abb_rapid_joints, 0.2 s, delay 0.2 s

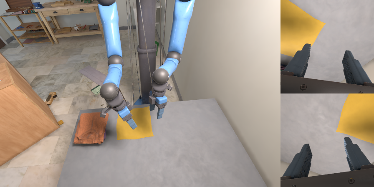R joints -6 23 86 19 -99 -110, 592 -86 1039, 13 33 -93, -84 -47 -28, 64. L joints -21 12 101 0 -97 -39, 524 46 1025, 26 -9 -96, 84 51 18, 64. Torso joints 833. Base. Camera 945 9 1643, -67 -7 -73, -3 100 -6
T_ROB_R: MoveAbsJ [-6.3,23.2,85.8,18.8,-98.7,-110.2], vmax, fine, tool0;
T_ROB_R: g_MoveTo 64.2;
T_ROB_L: MoveAbsJ [-21.2,11.7,101.3,-0.4,-97.2,-38.8], vmax, fine, tool0;
T_ROB_L: g_MoveTo 64.1;
Set_torso [833.4];
Set_base [0.0,0.0,0.0];

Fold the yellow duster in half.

T_ROB_R: MoveAbsJ [-6.4,23.2,86.2,18.7,-99.1,-109.9], vmax, fine, tool0;
T_ROB_L: MoveAbsJ [-21.1,11.7,101.8,-0.3,-97.7,-38.9], vmax, fine, tool0;
Set_torso [827.2];
Set_base [0.4,-0.3,0.0];
